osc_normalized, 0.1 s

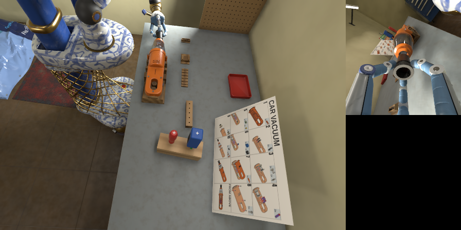R 372 132 844, 20 -97 -12, -2 11 -99, 36, tips 0 -26 146, 23 13 147, -22 13 145. Base. Camera 437 -757 1582, 5 44 -90, 100 5 8

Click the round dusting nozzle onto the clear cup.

[0.000, -0.019, -0.002, 0.004, -0.006, 0.014, 0.70, 0.000, 0.000, 0.000, 0.000, 0.000, 0.000, 0.000, 0.000, 0.000, 0.000, 0.000, 0.000]
